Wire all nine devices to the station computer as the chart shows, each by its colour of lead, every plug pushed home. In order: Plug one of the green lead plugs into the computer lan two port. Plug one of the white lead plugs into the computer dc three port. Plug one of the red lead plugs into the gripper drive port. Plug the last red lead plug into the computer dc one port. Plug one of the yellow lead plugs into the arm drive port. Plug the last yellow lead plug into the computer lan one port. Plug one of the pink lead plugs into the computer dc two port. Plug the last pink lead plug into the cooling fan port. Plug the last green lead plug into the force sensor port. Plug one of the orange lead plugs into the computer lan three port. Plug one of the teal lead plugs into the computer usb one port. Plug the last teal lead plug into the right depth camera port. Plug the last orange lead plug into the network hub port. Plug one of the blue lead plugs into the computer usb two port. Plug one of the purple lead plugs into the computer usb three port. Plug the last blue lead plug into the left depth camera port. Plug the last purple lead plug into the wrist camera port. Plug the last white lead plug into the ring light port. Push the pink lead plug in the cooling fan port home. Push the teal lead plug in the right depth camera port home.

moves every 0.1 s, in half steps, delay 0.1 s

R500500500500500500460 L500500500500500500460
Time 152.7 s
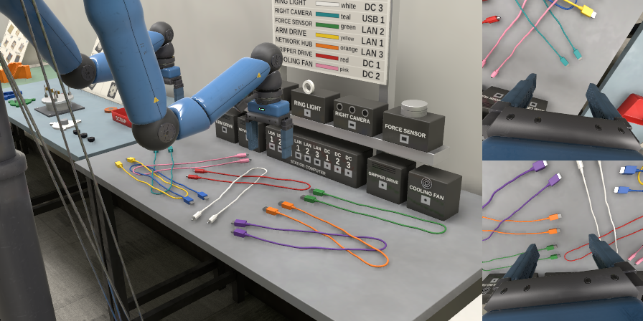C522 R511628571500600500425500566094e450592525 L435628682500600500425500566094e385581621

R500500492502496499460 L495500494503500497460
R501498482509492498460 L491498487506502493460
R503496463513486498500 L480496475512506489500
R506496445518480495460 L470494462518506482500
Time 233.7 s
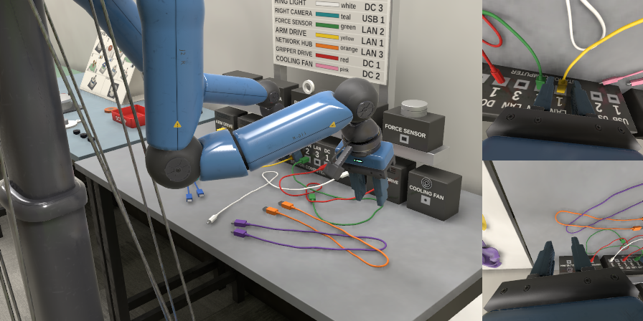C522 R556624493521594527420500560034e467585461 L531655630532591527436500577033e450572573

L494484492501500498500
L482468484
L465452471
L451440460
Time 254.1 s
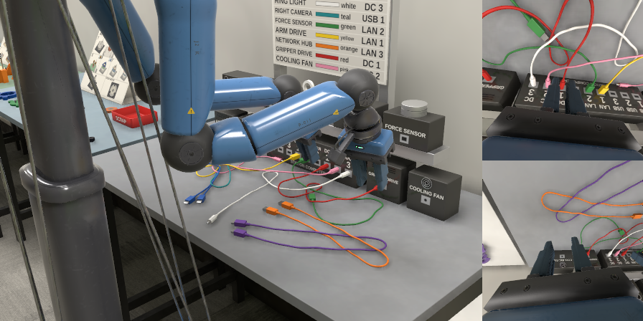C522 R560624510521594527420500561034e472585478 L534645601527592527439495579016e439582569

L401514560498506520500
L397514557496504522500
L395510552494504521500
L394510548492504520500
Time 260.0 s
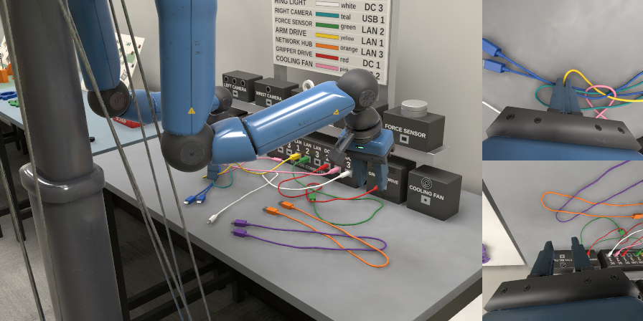C522 R561624510521594527420500561034e472585478 L471662614486599501509500600003e417586566

hold
L500500500500500500515
hold
hold
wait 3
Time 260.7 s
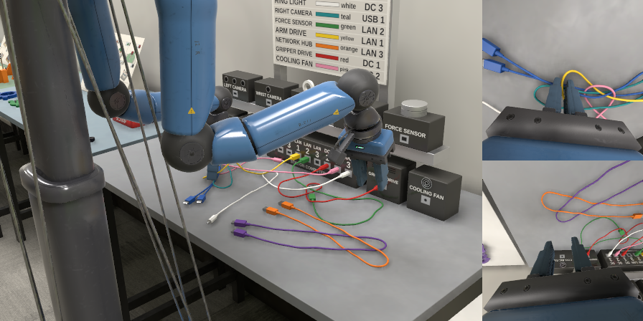C522 R561624510521594527420500561034e472585478 L471662614486599501509500600018e417586566

L500490500
L502472499
L504454499
L504438499
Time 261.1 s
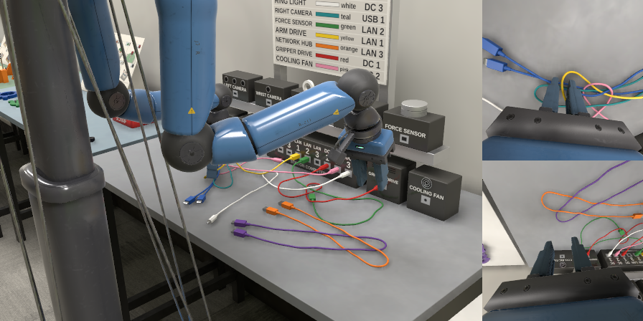C522 R561624510521594527420500561034e472585478 L471658614486599501509500600018e417586566

L504438499
L502450499
L500468500
L500486500
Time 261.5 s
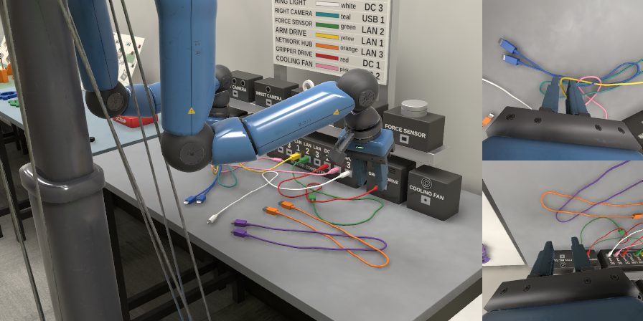C522 R561624510521594527420500561034e472585478 L472646614486599502509500600018e416586565

hold
hold
hold
L514506515500496492503
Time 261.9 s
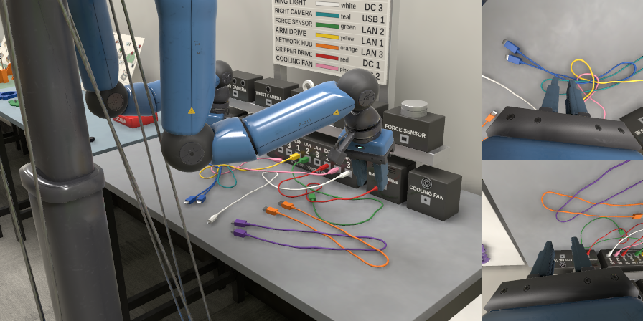C522 R561624510521594527420500561034e472585478 L472645614486599501509500600018e416586566

L532514533499492481500
L551520553500488471500
L567522570501484463495
L573518584502480457500
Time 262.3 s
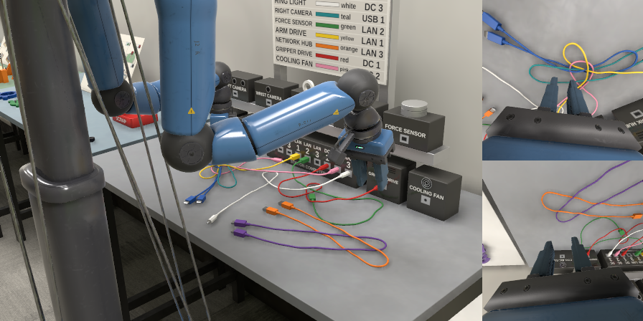C522 R561624510521594527420500561034e472585478 L483649625506600501500499600021e421585570

L572510593505476456500
L566504595504476459505
L555500589505478464500
L538496570504482474500
